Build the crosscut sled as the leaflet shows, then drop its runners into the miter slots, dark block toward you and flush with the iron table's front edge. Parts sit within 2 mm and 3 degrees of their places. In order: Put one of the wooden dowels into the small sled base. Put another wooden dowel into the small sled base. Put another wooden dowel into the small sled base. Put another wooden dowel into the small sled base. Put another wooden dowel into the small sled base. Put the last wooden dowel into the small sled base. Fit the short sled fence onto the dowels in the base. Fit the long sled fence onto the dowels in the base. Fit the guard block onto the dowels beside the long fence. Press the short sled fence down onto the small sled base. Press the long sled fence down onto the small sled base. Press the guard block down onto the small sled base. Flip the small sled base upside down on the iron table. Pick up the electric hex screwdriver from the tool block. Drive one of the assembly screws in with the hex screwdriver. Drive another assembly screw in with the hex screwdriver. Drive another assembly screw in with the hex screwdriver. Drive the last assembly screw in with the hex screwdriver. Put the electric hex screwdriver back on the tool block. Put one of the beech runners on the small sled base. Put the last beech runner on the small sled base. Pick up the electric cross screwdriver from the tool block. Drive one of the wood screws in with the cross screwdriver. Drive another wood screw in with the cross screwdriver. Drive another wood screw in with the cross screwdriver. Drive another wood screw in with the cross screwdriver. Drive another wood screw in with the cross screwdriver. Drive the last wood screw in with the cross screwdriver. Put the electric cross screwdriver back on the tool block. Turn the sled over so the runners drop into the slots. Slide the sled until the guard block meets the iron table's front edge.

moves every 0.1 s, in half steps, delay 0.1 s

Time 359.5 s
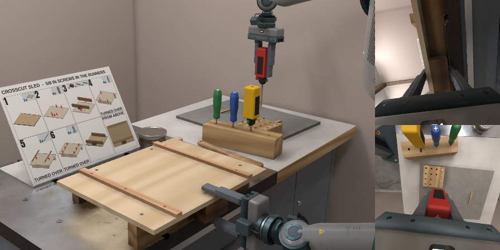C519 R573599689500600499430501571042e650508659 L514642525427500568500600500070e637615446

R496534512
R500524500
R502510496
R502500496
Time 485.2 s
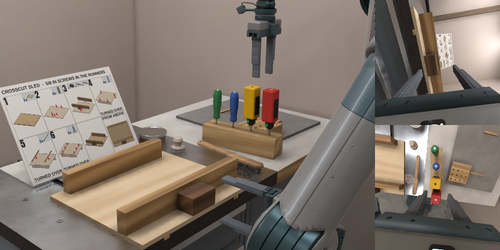C519 R564586636501600499566500575066e644510661 L525637517425501566499400500100e540598406

hold
hold
hold
hold
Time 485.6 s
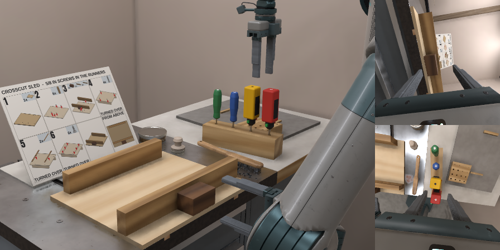C519 R564586636501600499566500575066e644510661 L525637517425500566500400500100e541598406

hold
hold
hold
hold
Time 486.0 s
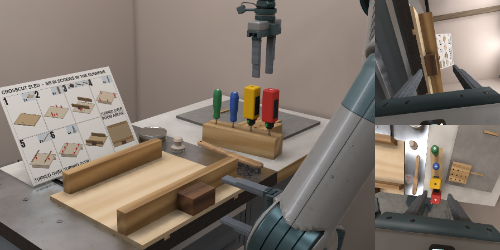C519 R564586636501600499566500575066e644510661 L525637517425500566500400500100e541598406

done
